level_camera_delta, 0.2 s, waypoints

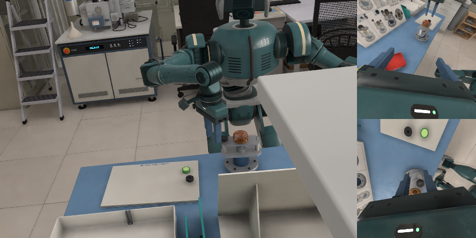R 49 582 928, 1 100 1, -48 0 88, 35. L 466 514 1040, -81 46 -37, -39 4 92, 110. Camera 719, -5 48 87, 99 10 0

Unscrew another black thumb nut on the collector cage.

R523490514501547501500 L500500500
